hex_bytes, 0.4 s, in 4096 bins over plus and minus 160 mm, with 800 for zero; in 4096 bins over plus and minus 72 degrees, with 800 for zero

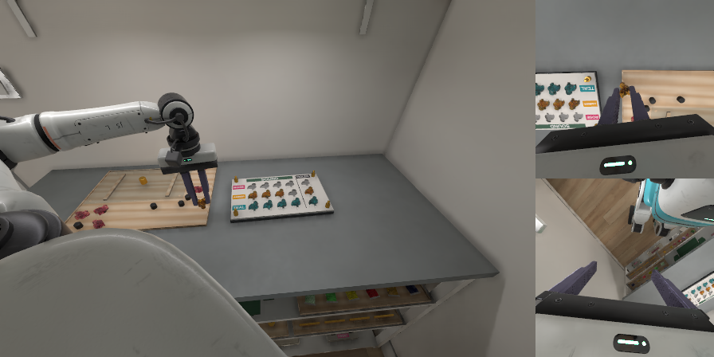R 321 103 -81, 0 100 0, -73 0 68, 128. L -192 413 414, 0 100 0, -97 0 -24, 23. Base. Head 43 39. Camera 486, 0 63 78, 100 0 0

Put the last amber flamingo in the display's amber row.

8008008008008008000007FE4B17CE7FE7F94ABFFE800800800800800
